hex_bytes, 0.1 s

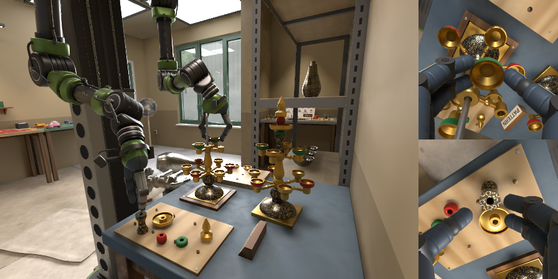R -183 238 460, 0 100 0, -55 0 84, 33, tips 0 -25 145, 12 24 146, -12 24 147. L 17 131 705, -2 100 1, 99 2 -11, 30, tips 0 24 145, 12 -23 147, -12 -23 146. Base. Camera 333, -1 19 98, 100 3 0

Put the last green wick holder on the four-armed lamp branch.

800800800800800800BE08008008008008008008008008008008017FC800800800B8880080F8028007ED8028007ED802800800800
